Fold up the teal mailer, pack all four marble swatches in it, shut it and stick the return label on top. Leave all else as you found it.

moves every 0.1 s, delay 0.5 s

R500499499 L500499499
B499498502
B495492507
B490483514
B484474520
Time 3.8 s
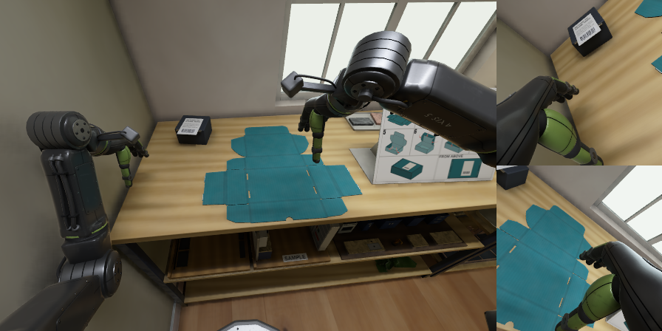C543 R534569345500600499496501600096t515488623i521606624m504606625r487607622l472604602e604545297 L420595350500600500503500400096t515512623i521394624m504394625r487393622l472396602e418607284

B480465526
B476458532
B473453537
B471449541
B469444544
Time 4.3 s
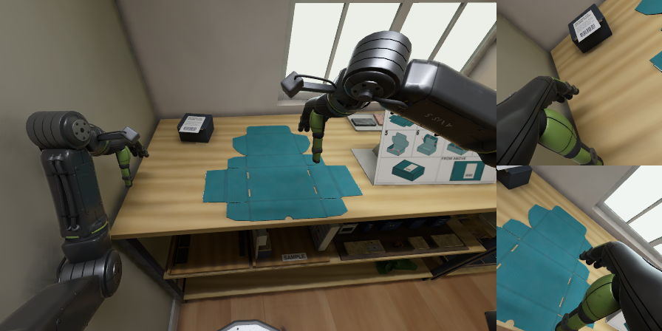C544 R535569344501600499496501600096t515488623i521606624m504606625r487607622l472604602e605545296 L420596349501600499503499400096t515512623i521394624m504394625r487393622l472396602e419607284

B468441546
B467440547
B467441547
B467442545
B469445543
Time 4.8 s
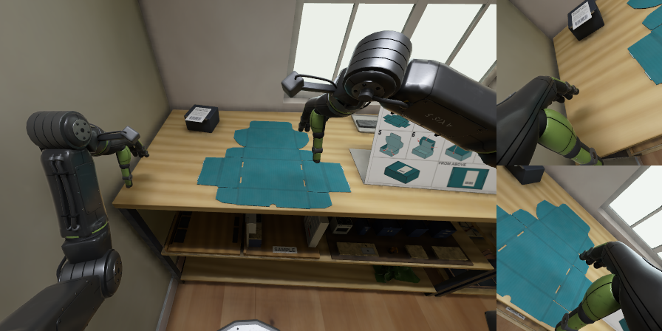C543 R534569345500600499496501600096t515488623i521606624m504606625r487607622l472604602e605545297 L420595350501600499503499400096t515512623i521394624m504394625r487393622l472396602e419607284

B471449540
B474455536
B478461531
B482468526
B486476519
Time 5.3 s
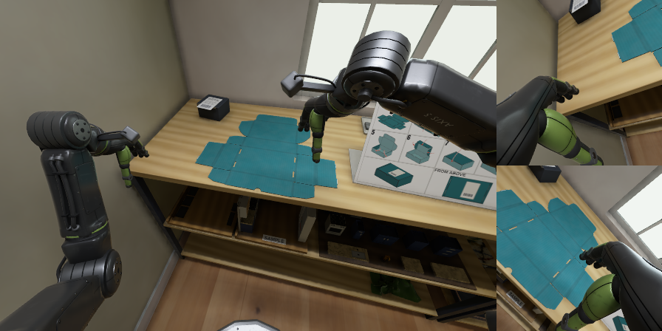C543 R534569345500600499496501600096t515488623i521606624m504606625r487607622l472604602e602545297 L420595350500600500503500400096t515512623i521394624m504394625r487393622l472396602e416607287

B490485512
B496493506
hold
hold
hold
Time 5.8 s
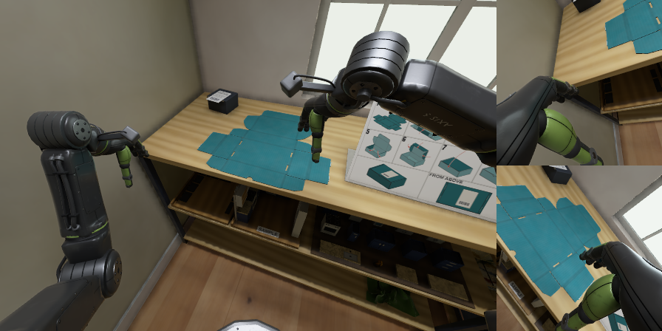C543 R534569345500600499496501600096t515488623i521606624m504606625r487607622l472604602e602545297 L419595350500600500503500400096t515512623i521394624m504394625r487393622l472396602e416607286

hold
hold
hold
hold
hold
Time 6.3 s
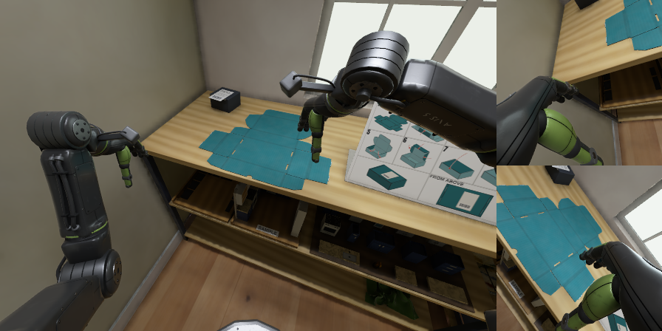C543 R534569345500600499496501600096t515488623i521606624m504606625r487607622l472604602e604545297 L420595350500600499503499400096t515512623i521394624m504394625r487393622l472396602e418607283

R499501499 L500501499
R500506499e500508500 L500506499e500507500
R500514498e500516500 L500514499e500516501
R500522498e500523500 L500522499e500522500
R500524499e500524500 L500524499e500524498
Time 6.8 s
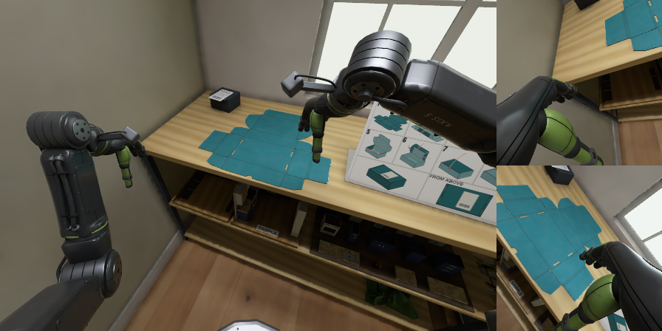C543 R534569345500600499496501600096t515488623i521606624m504606625r487607622l472604602e604545297 L420595350500600499503499400096t515512623i521394624m504394625r487393622l472396602e418607284

R500523499e500523500 L500523499e500523498
R500519499e500521500 L500519499e500521501
R500512499e499516501 L500512499e500515504
hold
hold
